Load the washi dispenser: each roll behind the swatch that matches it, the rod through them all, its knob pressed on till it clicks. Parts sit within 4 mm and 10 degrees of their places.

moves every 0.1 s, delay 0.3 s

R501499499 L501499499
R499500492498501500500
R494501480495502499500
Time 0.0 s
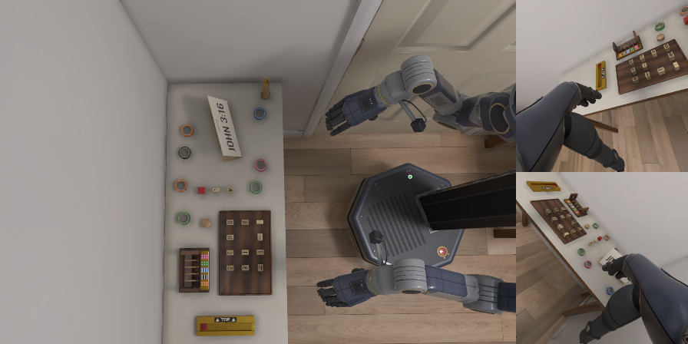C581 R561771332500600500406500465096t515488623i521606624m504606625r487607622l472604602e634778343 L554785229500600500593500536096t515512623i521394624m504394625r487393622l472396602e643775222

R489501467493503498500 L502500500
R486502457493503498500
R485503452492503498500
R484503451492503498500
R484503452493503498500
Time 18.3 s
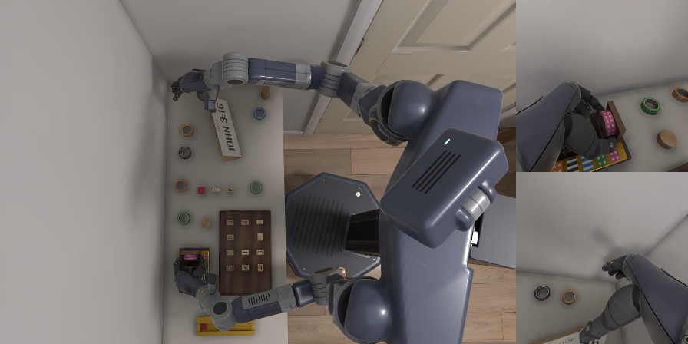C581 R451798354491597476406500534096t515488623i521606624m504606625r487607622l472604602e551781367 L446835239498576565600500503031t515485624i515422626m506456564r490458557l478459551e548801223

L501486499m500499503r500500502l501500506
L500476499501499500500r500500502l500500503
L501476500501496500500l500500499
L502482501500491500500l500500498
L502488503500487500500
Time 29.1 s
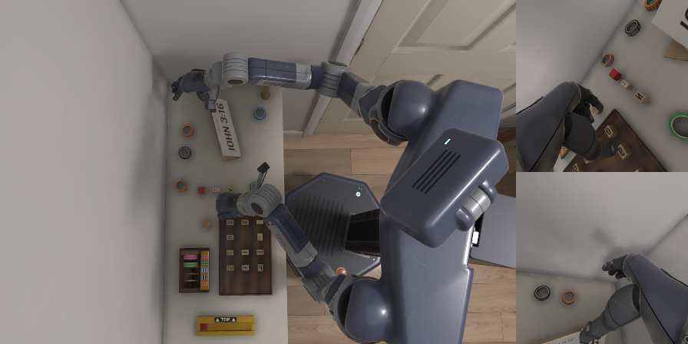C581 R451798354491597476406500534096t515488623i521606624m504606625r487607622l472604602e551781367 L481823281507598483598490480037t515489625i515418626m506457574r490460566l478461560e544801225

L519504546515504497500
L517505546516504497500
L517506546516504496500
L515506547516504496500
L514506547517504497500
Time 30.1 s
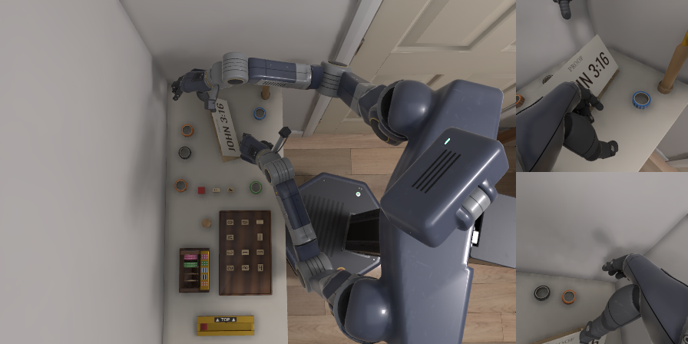C581 R451798354491597476406500534096t515488623i521606624m504606625r487607622l472604602e551781367 L499829336523590538591494460037t515489625i515418626m506457574r490460566l478461560e539799232

L489510525513503498500
L491506511508501499500
hold
L499500498
hold
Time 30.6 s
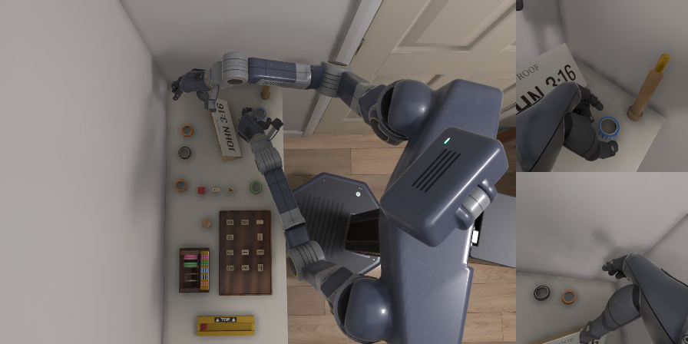C581 R451798355491597476406500534096t515488623i521606624m504606625r487607622l472604602e551781367 L498835357532575558588499452037t515489625i515418626m506457574r490460566l478461560e533796240

L500501499
L502508501
L503514504
L503515504
L503512503t500496500i500503500
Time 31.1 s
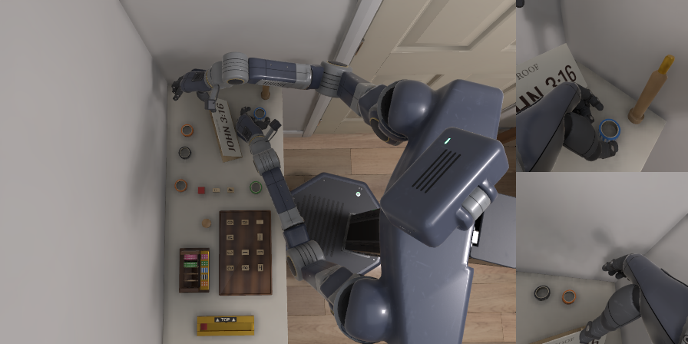C581 R451798354491597476406500534096t515488623i521606624m504606625r487607622l472604602e551781367 L497836357532574559588500453037t515489625i515418626m506457574r490460566l478461560e532796240

L502506502t500489500i500511500
L501501500t500489500
L501500499t500498499i500503499
Lt501493499i501507499m500500499r500500499l501499499
Lt501489498i501511498m500500497r500500497l501500497
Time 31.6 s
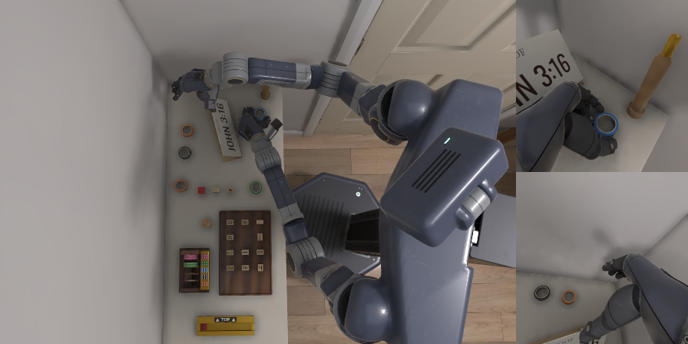C581 R451798355491597476406500534096t515488623i521606624m504606625r487607622l472604602e551781367 L498842359532574559588500453028t515483625i515424626m506457574r490460566l478461560e532795243

Lt501487498i501512498l501500497
L502498498499499500500t500491499i500508499m500500497r500500497l501500497
L506489494497499500500t500495499i500504499m500500497r500500497l501500497
L511480486494498501500m500500497
L510478471490497503500i501506499m500500497r500499498l500499498
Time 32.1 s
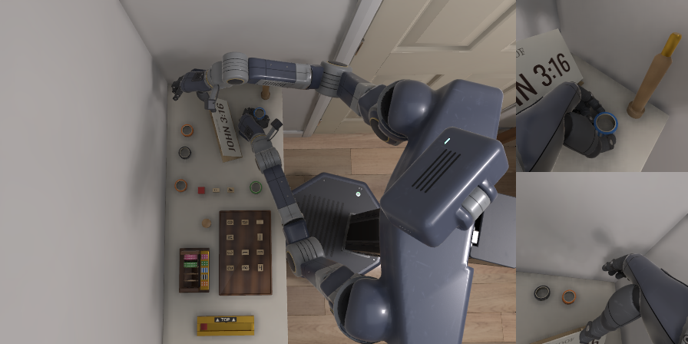C581 R451798354491597476406500534096t515488623i521606624m504606625r487607622l472604602e551781367 L498842359532574559588500453022t515479624i515428625m506456572r490460563l479461557e532795243

L506481458486496504500t500494499i501507499m500500497r500499498
L500484451485495504500t500492499i501508499m500500497l500499499
L495487450486495503500t500491498i501509498m500500497r500499498l500499498
L491489450486496503500t500490498i501510498m500499498r500499498
L489490450486496503500t501489498i501511498m500499498r500499498l500499498
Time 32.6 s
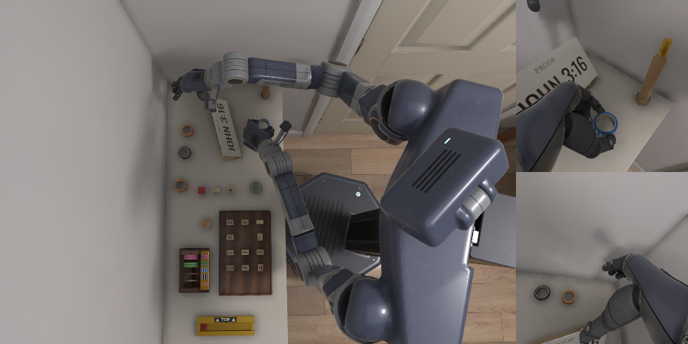C581 R451798354491597476406500534096t515488623i521606624m504606625r487607622l472604602e551781367 L502833344525585547591496459022t515479624i515428625m506456567r490459560l479460554e538798236

L488490450487496503500r500499498
L487491450487496503500
L485492451487496503500r499499499
L483493451487497503500
L483493451487497503500
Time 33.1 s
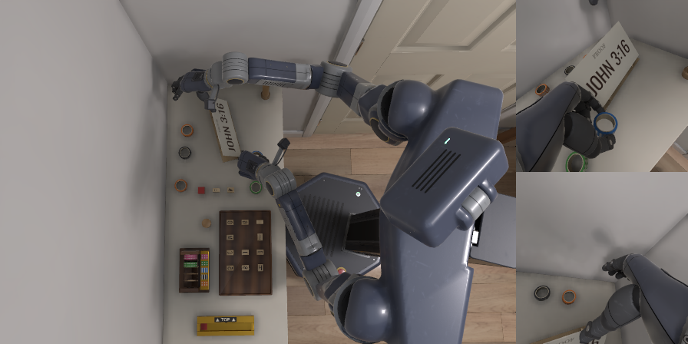C581 R451798355491597475406500534096t515488623i521606624m504606625r487607622l472604602e551781367 L496828317517595526594492468022t515479624i515428625m506455563r490458557l478459551e544801227

L482493452487496503500
L481494452487496503500
L480495452487496503500
L480495453487496503500
L480495453487496503500
